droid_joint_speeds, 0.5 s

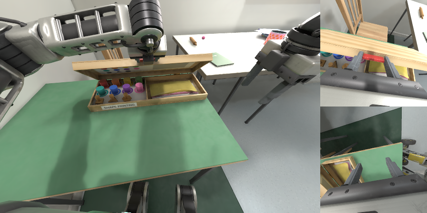R joints 125 63 -107 113 -71 91 -54, 396 -264 182, 8 7 -99, -97 -22 -9, 69. L joints 97 25 -83 107 -131 99 87, 536 85 209, 74 17 -65, 22 -98 0, 60. Torso joints 233. Base. Head 4 47. Camera 120 6 386, 68 5 -73, 7 -100 0

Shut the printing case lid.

[0.00, 0.00, 0.00, 0.00, 0.00, 0.00, 0.00, 0.38, -0.09, 0.01, -0.04, 0.19, -0.04, 0.07, 0.17, 0.53, 0.000, 0.000, 0.000, 0.000, 0.00, 0.00]
